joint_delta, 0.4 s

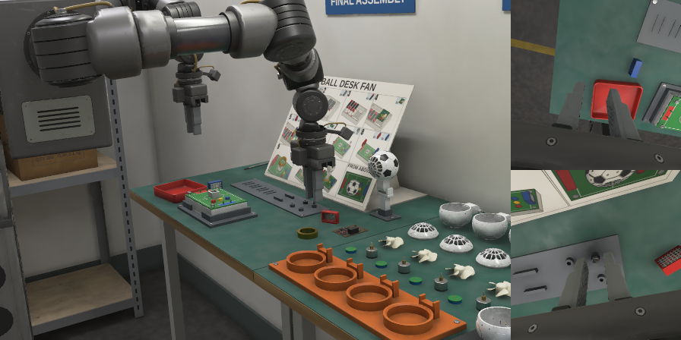R joints 93 2 -120 72 -62 12 -26, 580 -75 35, 0 0 -100, 14 -99 0, 21. L joints 112 43 -116 131 -71 5 4, 410 280 152, 0 0 -100, 15 -99 0, 29. Torso joints 726. Base. Camera -32 -1339 469, 34 91 -25, 93 -37 -6

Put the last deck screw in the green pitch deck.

R491496496490504498496479 L500500500500500500500500 B500500500
